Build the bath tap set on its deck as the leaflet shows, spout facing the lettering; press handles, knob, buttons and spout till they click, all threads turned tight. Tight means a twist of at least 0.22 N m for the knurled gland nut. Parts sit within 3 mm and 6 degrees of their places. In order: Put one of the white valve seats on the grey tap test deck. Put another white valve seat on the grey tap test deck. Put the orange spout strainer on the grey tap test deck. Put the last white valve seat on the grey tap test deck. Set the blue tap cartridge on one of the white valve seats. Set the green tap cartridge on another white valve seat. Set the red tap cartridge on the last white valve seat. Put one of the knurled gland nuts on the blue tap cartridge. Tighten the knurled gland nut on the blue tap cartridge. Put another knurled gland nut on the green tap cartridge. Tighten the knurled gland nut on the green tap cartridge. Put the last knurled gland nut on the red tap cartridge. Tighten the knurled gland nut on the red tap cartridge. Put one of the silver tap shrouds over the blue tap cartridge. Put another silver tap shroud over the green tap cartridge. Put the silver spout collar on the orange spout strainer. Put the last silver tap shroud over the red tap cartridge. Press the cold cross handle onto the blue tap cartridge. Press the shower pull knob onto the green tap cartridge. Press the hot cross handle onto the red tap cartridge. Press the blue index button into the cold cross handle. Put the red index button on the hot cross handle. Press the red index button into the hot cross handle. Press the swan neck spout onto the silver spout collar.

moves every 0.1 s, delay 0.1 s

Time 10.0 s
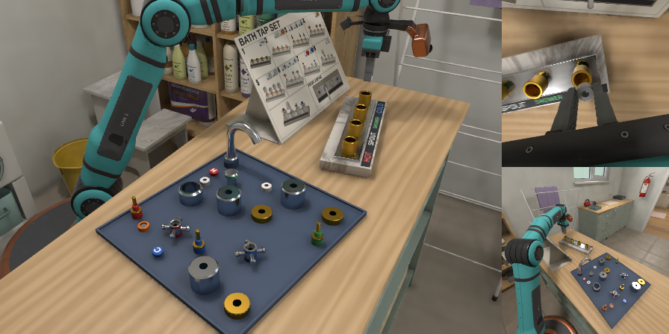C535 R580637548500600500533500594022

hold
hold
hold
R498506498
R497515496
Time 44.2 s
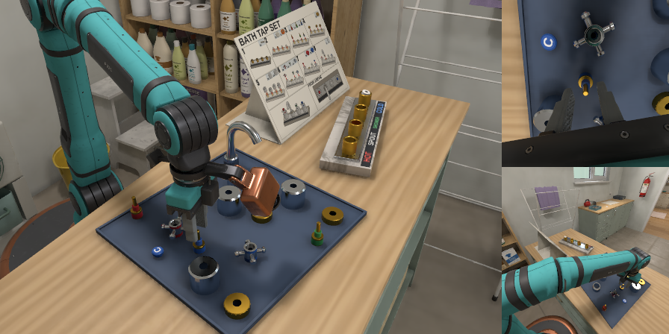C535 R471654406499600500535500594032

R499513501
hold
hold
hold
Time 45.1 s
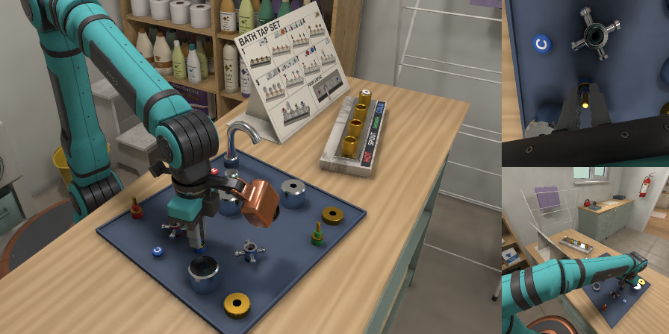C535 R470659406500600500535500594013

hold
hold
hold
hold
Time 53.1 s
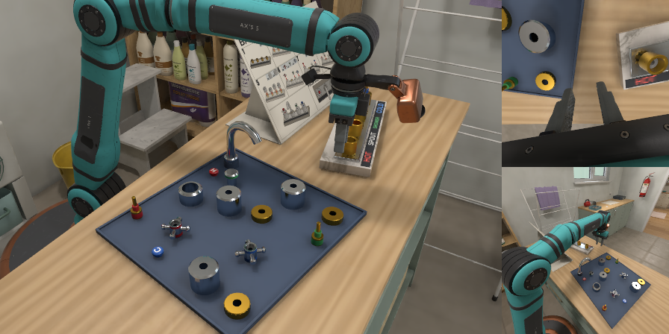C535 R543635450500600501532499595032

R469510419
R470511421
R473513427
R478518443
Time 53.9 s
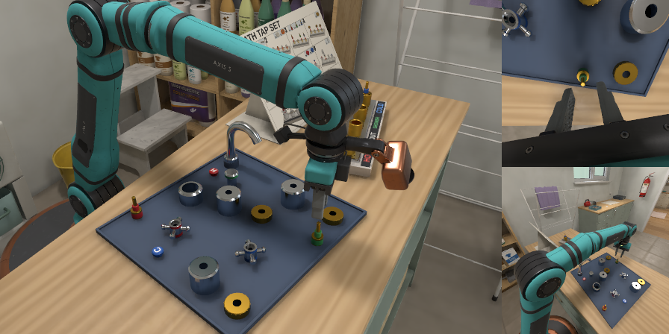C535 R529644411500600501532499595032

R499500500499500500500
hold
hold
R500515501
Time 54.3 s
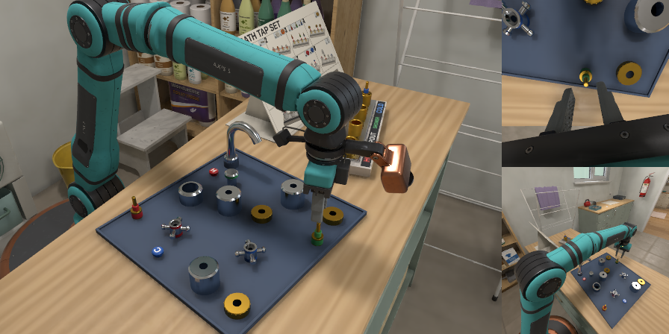C535 R529645411500600500532500595032

R501530501
R501539501
R501536501
R499524501
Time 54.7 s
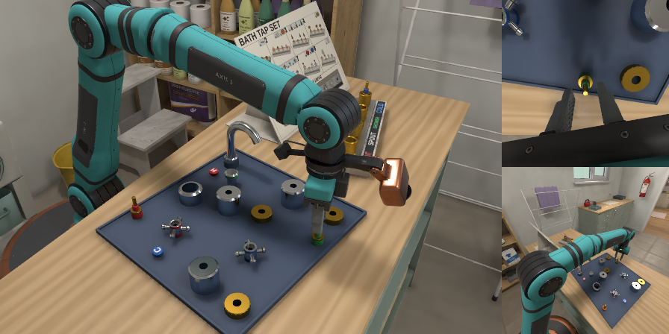C535 R529654411500600500532500595032

R499512501
hold
hold
hold
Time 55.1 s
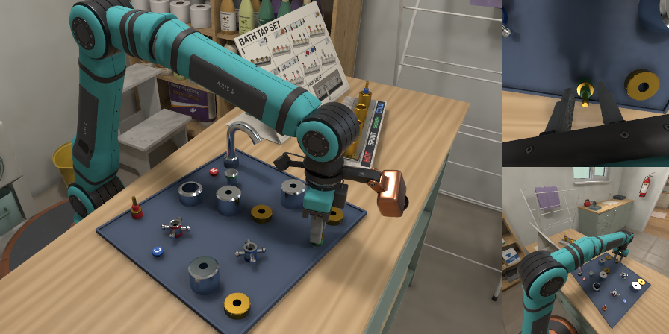C535 R529659411500600500532500595032

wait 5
R499498502500500500468
hold
hold
hold
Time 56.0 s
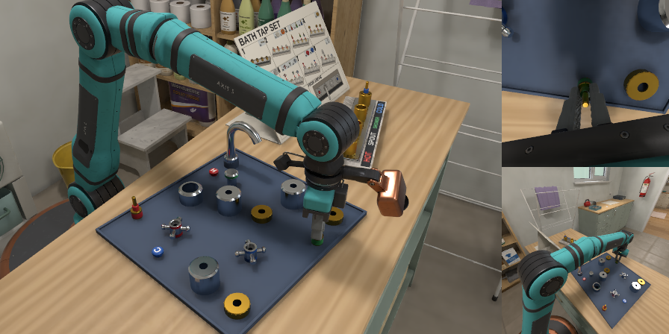C535 R529659411500600500532500595013

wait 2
R502487507
R505477517
R512470536
R518471554
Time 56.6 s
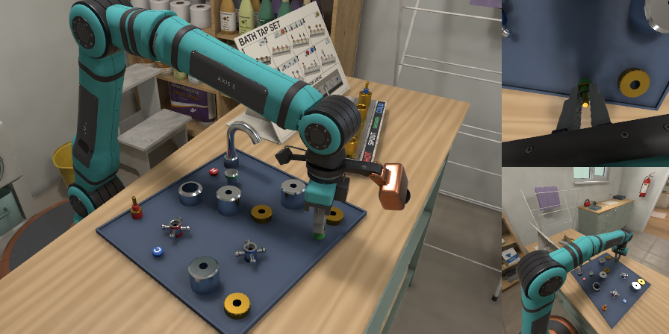C535 R530655414500600500532500595013

R523475568
R526477576
R527479579
R527480580
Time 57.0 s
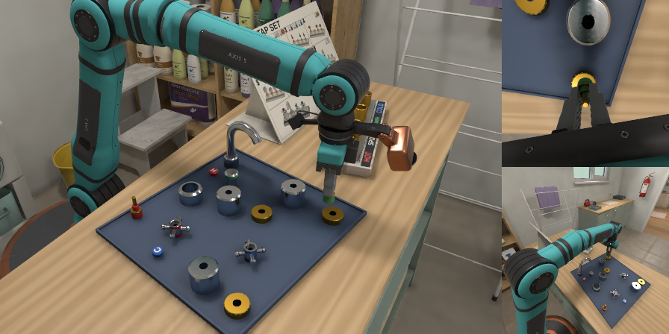C535 R538647434500600500532500595013

R527481580
R527481580501501500500
R528481580
R528481581
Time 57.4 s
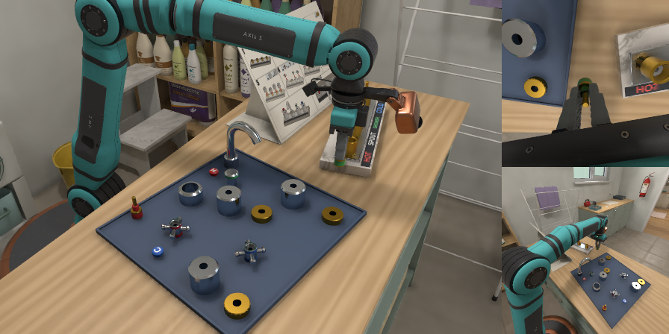C535 R547642459499600500532500595013

R528481581
R528481581
R527481581500501499500
R528481581
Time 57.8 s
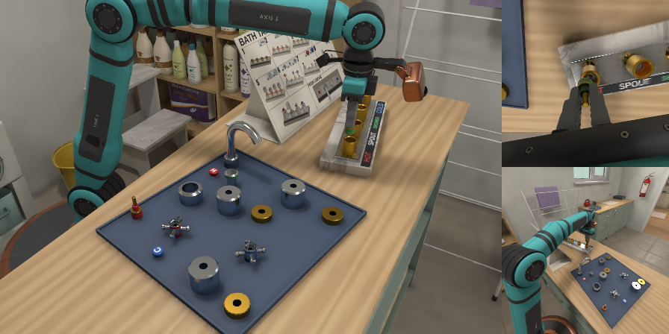C535 R556636484499600500532500595013

R528482581
R527484580
R526492576501500500500
R523504568
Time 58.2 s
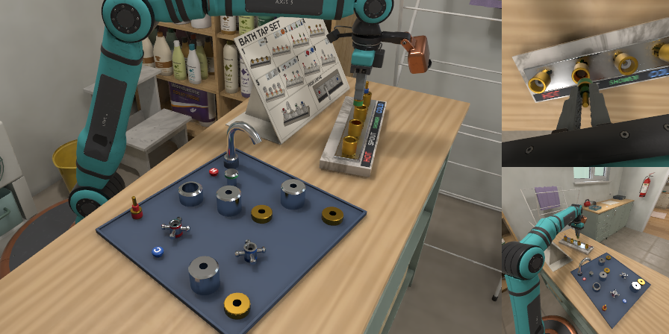C535 R566631509500600499533501594013

R517517550
R510525530
R504521514
hold
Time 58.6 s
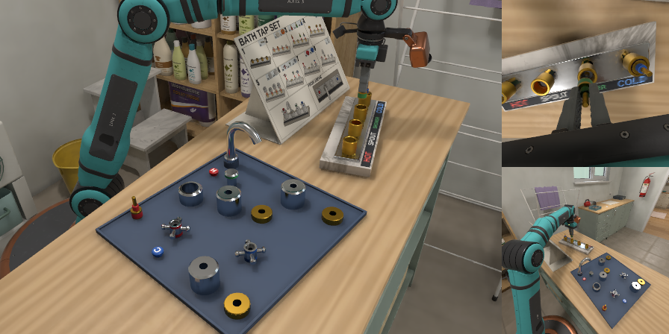C535 R571636525499600500533500594013

hold
R499500500
hold
hold
hold
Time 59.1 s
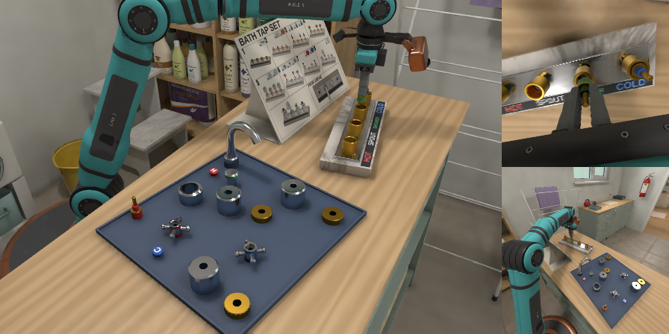C535 R572638526500600500533500594013

hold
R499499499
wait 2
R499505498
R500510497
R500514497
R500515499
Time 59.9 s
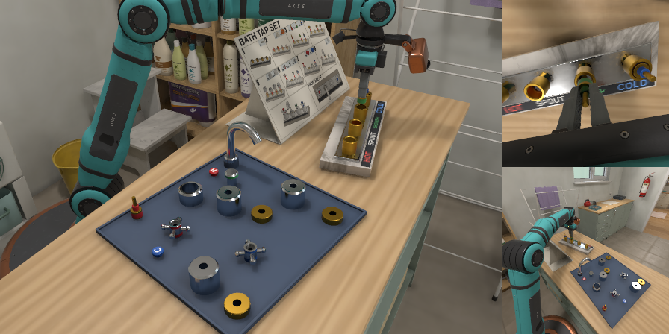C535 R572640525500600500533500594013

R499513500
R499512500
R499510500
R499507500
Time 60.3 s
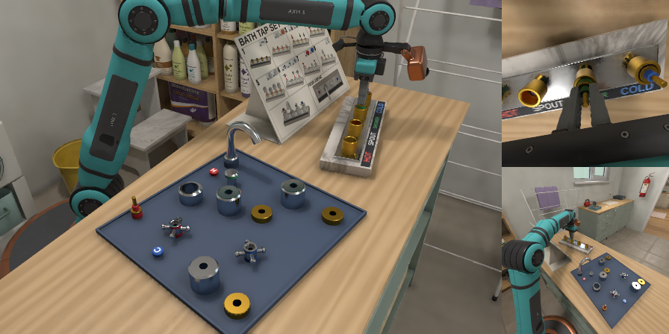C535 R572645525500600500533500594013

hold
R499501500
hold
hold
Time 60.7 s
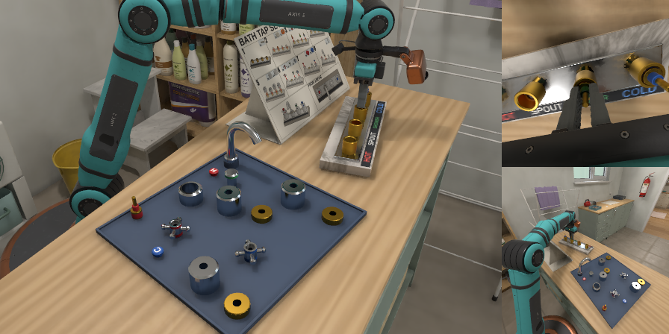C535 R572647525500600500533500594013

R499500500500500500515
hold
hold
hold
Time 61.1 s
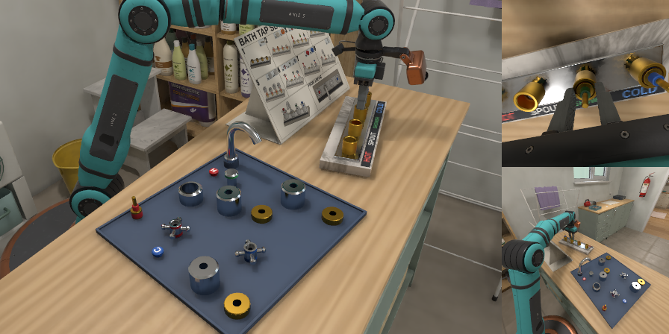C535 R572647525500600500533500594028

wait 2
R499484499500500500504
R498467499
R492446495
R483435489
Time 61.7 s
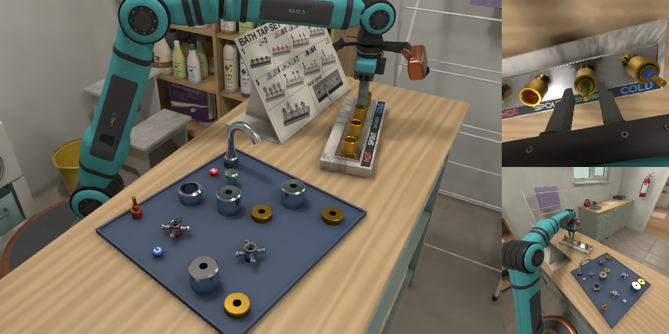C535 R572642525500600500533500594032

R466440477
R449454466
R436473457
R429487452
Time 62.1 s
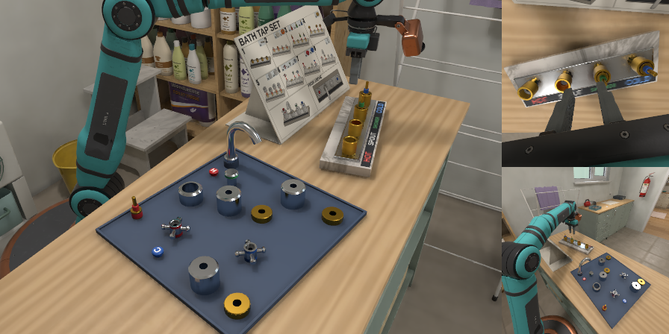C535 R561625517500600500533500594032

R427496450
R426500449
R425501449
R425501450
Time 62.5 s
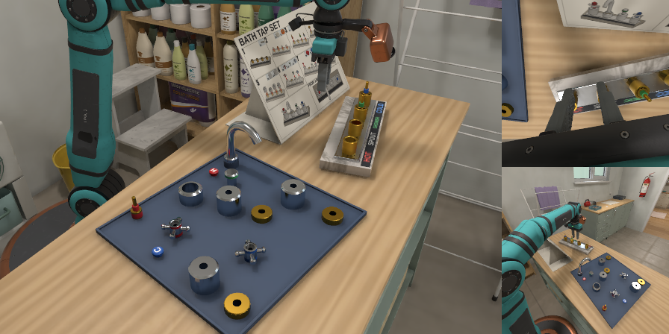C535 R538623502500600501533499594032

R424501450499499500500
R425501450
R425501450
R425502450
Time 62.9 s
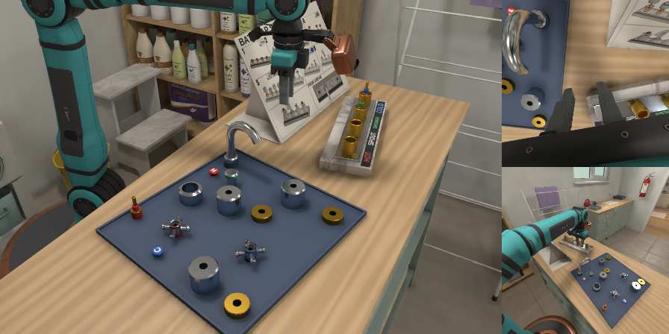C535 R514624486500600501533499595032

R425502450
R425501450
R425501450499499501500
R425501449
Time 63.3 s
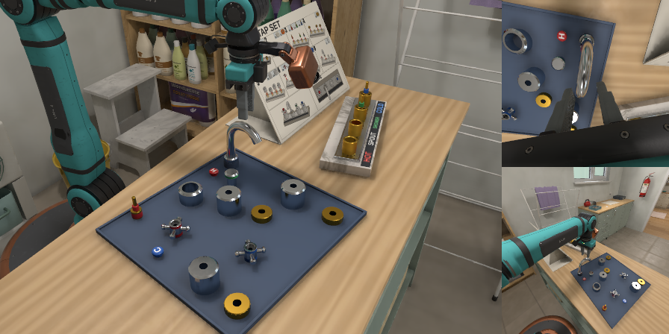C535 R491624470501600501532499595032

R425501449
R425501449
R425501450
R425502450
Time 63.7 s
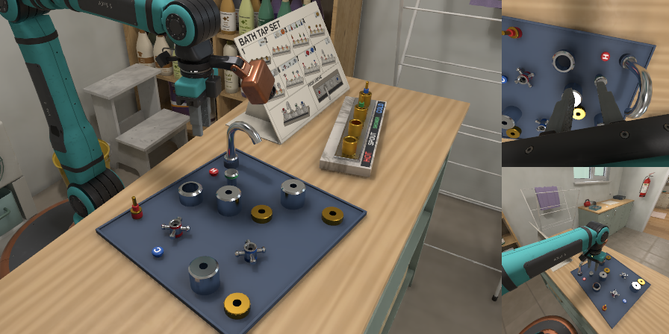C535 R467625454500600501532499595032

R425505450
R427512451
R438528458
R451542467499499501500
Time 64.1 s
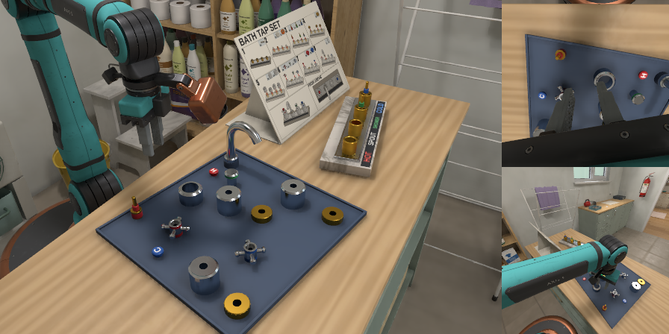C535 R444628439501600501532499595032

R469549479
R483545489
R492531495
hold
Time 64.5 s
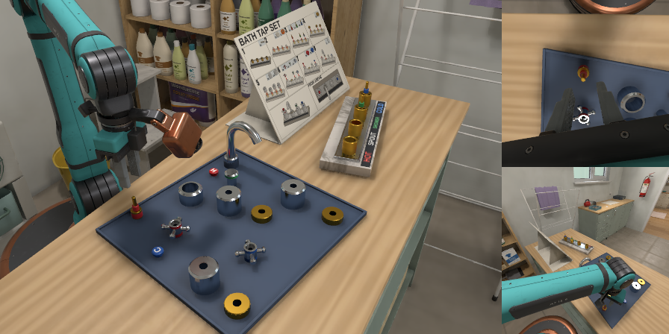C535 R434642432500600500531500595032

hold
hold
hold
hold
R501516500
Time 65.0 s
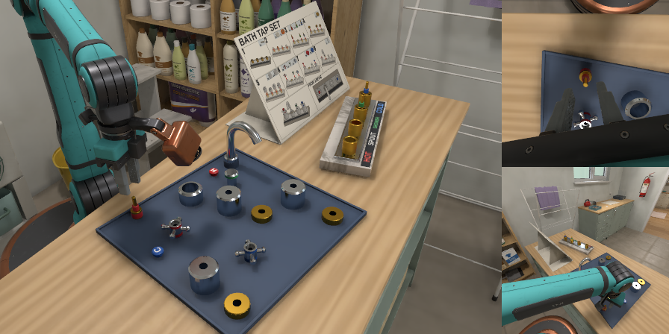C535 R434645432500600500531500595032

R501531500
R501540500
R500537500
R499525501
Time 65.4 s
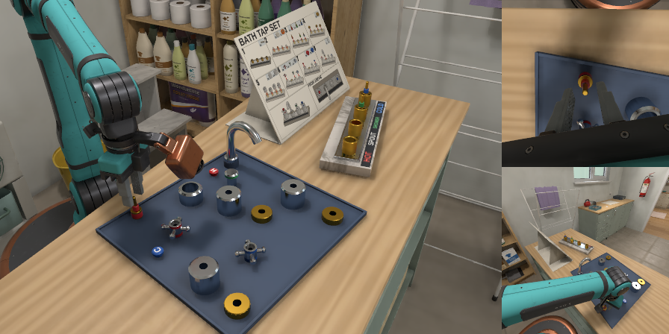C535 R434654432499600500531500595032

hold
hold
hold
hold
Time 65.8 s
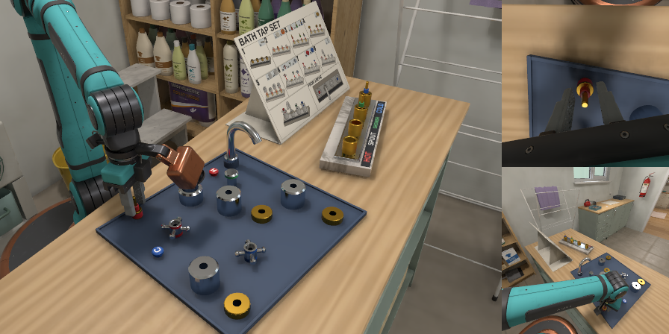C535 R434659432500600500531500595032

hold
hold
R499499500500500500468
hold
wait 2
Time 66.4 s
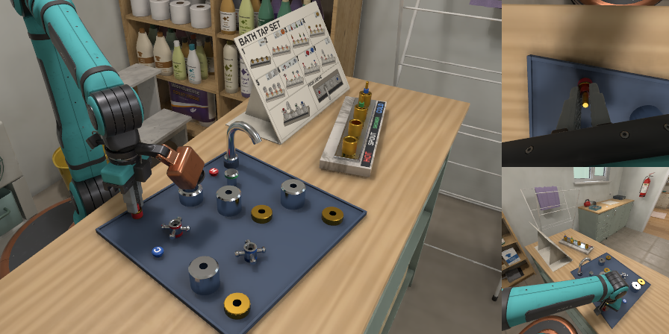C535 R434659432500600500531500595013

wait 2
R502486501
R507473503
R524464508
R542463514
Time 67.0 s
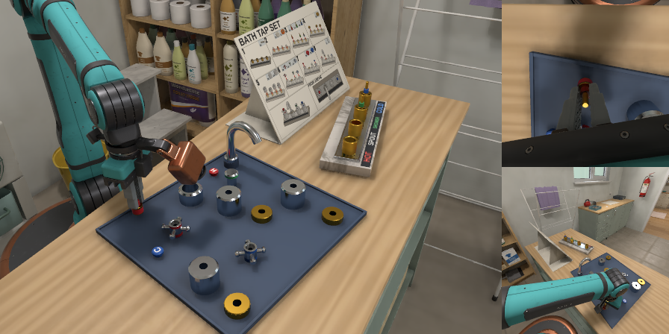C535 R436654432500600500531500595013

R561471520
R571479523
R576486525501501499500
R578488526
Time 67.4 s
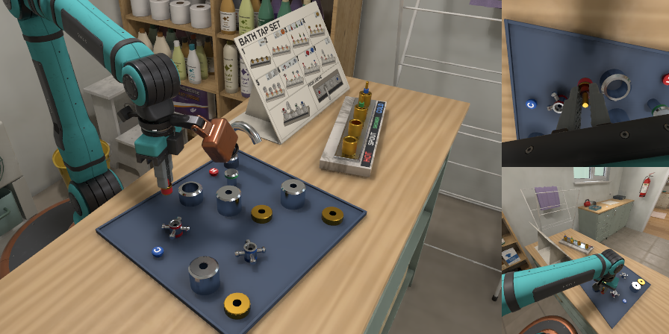C535 R454645438499600499531501595013

R579490526
R580490527
R579491527
R579491528
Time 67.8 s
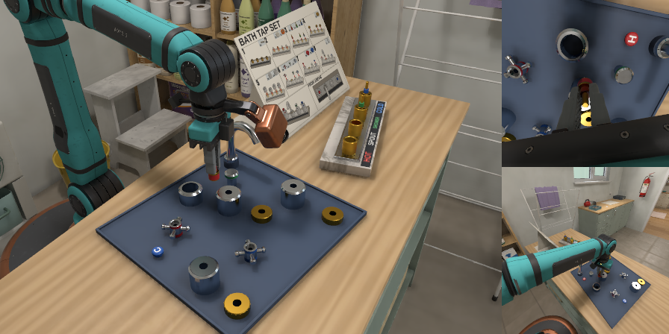C535 R479642445499600500532500595013

R578491529500501499500
R578491531
R577491533
R577490535
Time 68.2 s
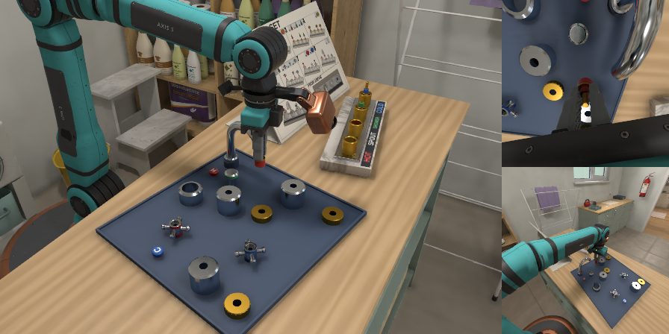C535 R504640454499600500532501595013

R576490537
R575490539
R573491542501501499500
R570491544
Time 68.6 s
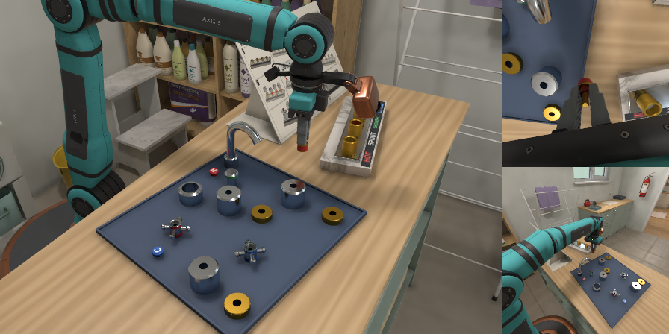C535 R528637465499600500532501595013

R566494544
R561497542
R548505534
R535511525
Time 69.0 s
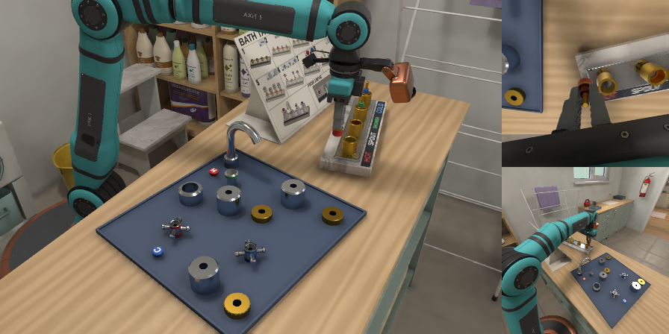C535 R549635478500600500533500594013

R520511515
R509506507
R502501503500500500500
hold
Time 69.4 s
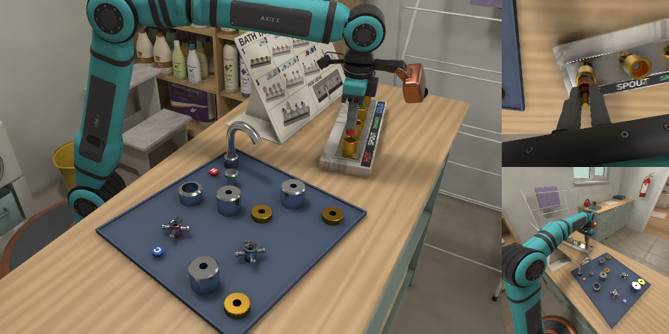C535 R556638482500600500533500594013

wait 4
R499499501
hold
hold
R500504501
R501509501
R501513500
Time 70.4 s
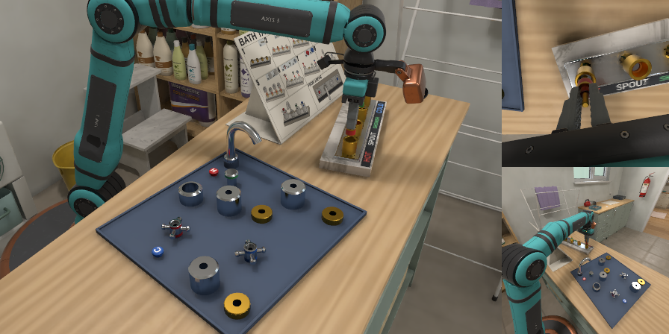C535 R556639483500600500533500594013

R500514500
R499514500
R499512501
R499510501
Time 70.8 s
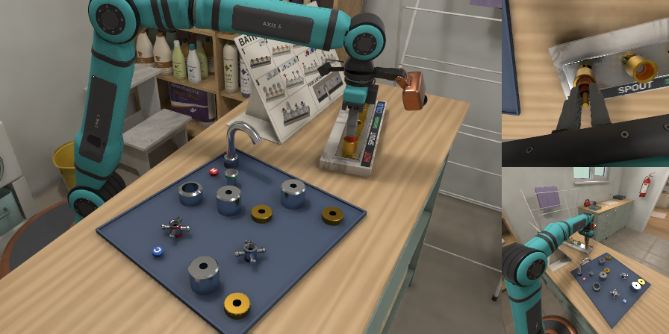C535 R557644483500600500533500594013

R499507501
hold
hold
hold
